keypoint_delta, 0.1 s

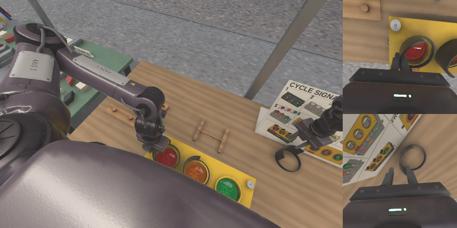R 555 637 248, 0 100 0, 28 0 -96, 34. L -67 600 207, 0 100 0, 88 0 -47, 4. Base. Camera 745, 0 85 53, 100 0 0

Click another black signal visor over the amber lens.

R500500500 L500504500495499502503499498 B500500500
